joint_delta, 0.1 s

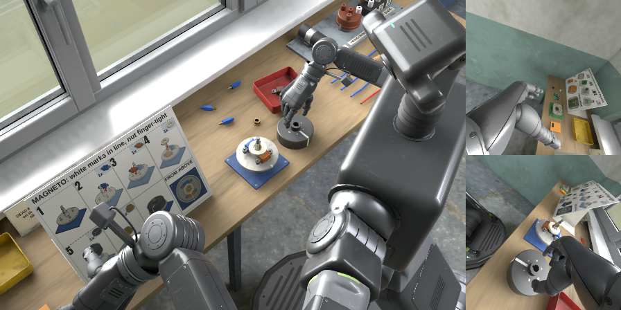R joints -9 38 8 107 73 -83 -66, 311 -314 82, 0 0 -100, 33 94 0, 37, tips 15 11 124, 15 83 125, 6 44 74, -10 40 66, -21 39 60. L joints 32 112 -20 135 -121 81 -22, 375 479 462, 76 -1 -65, 11 -98 14, 96, tips 15 12 123, 21 -106 124, 4 -106 125, -13 -107 122, -28 -104 102. Torso joints 331. Base. Camera -7 601 1237, 30 -50 -81, -87 -49 -2

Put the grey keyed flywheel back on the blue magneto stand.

R500493491481493513483494t500503500i500495500m500500500r500500500l500500500 B500500500
